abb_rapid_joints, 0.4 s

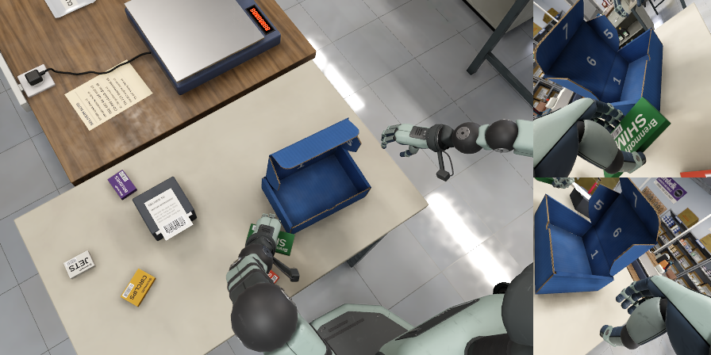R joints 134 57 32 117 18 3 -71, 512 -209 129, 14 10 -98, 79 58 18, 38, tips 12 14 104, 18 65 105, 3 65 105, -10 65 102. L joints 144 17 -4 126 -19 5 -54, 450 176 101, -1 -1 -100, -76 65 0, 47, tips 12 -10 104, 18 -69 106, 3 -70 105, -11 -71 102. Torso joints 744. Base. Camera 211 340 1210, 32 -19 -93, -45 -89 3
T_ROB_R: MoveAbsJ [133.8,56.5,31.8,117.1,17.6,3.2,-71.3], vmax, fine, tool0;
T_ROB_R: g_MoveTo 37.8;
T_ROB_R: Set_thumb [12.5,14.3,104.2];
T_ROB_R: Set_index [17.8,64.7,105.1];
T_ROB_R: Set_middle [3.3,64.7,104.9];
T_ROB_R: Set_ring [-10.3,64.8,102.5];
T_ROB_L: MoveAbsJ [144.1,16.5,-3.9,125.9,-19.3,5.2,-53.9], vmax, fine, tool0;
T_ROB_L: g_MoveTo 47.3;
T_ROB_L: Set_thumb [11.6,-9.8,104.2];
T_ROB_L: Set_index [17.5,-69.3,105.6];
T_ROB_L: Set_middle [3.3,-70.2,104.9];
T_ROB_L: Set_ring [-10.6,-70.9,101.9];
Set_torso [744.2];
Set_base [0.0,0.0,0.0];

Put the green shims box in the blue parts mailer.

T_ROB_R: g_MoveTo 38.0;
T_ROB_R: Set_thumb [12.3,14.3,104.1];
T_ROB_R: Set_index [17.8,64.8,105.0];
T_ROB_R: Set_middle [3.3,64.8,104.9];
T_ROB_R: Set_ring [-10.3,64.9,102.4];
T_ROB_L: MoveAbsJ [145.9,0.5,10.0,126.9,-5.4,16.0,-17.9], vmax, fine, tool0;
T_ROB_L: g_MoveTo 32.7;
T_ROB_L: Set_thumb [11.6,-21.1,102.7];
T_ROB_L: Set_index [17.0,-61.9,104.5];
T_ROB_L: Set_middle [3.4,-68.1,104.6];
T_ROB_L: Set_ring [-10.6,-70.0,101.9];
Set_base [0.1,0.0,0.0];
